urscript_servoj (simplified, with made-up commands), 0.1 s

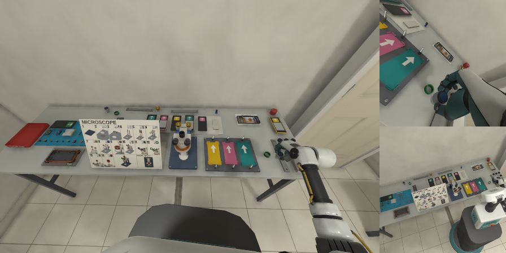R joints 7 35 87 39 -54 -14, 489 -444 116, 7 -7 -100, 98 17 6, 26, tips 15 27 125, 24 67 125, 6 69 125, -10 41 59, -22 41 53. Torso joints 444. Base. Camera 68 2 783, 65 7 -76, 10 -99 0
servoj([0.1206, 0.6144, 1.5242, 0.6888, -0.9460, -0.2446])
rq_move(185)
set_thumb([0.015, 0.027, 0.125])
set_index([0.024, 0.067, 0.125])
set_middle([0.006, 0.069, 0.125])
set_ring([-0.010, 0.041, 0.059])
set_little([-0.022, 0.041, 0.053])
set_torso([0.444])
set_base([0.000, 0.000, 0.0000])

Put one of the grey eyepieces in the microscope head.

servoj([0.1343, 0.5698, 1.6222, 0.6160, -0.9577, -0.3192])
rq_move(225)
set_thumb([0.015, 0.034, 0.123])
set_index([0.023, 0.064, 0.125])
set_middle([0.006, 0.066, 0.124])
set_ring([-0.011, 0.042, 0.058])
set_little([-0.021, 0.041, 0.053])
set_base([0.000, 0.000, -0.0004])
